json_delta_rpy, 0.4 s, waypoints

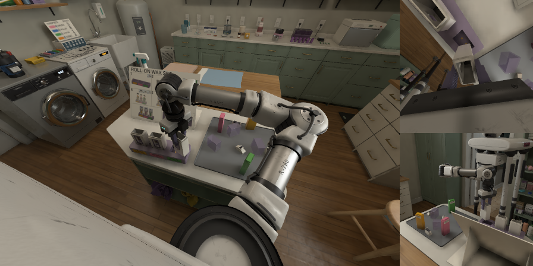R 542 233 146, 0 -1 -100, 95 -31 0, 38. Base. Camera 244 29 564, 63 24 -74, 36 -93 0

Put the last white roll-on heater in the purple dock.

{"arm": {"position": {"x": 5.3, "y": 29.7, "z": -4.9}, "rotation": {"roll": 0.3, "pitch": 0.2, "yaw": 23.0}, "grip": 0.23}}
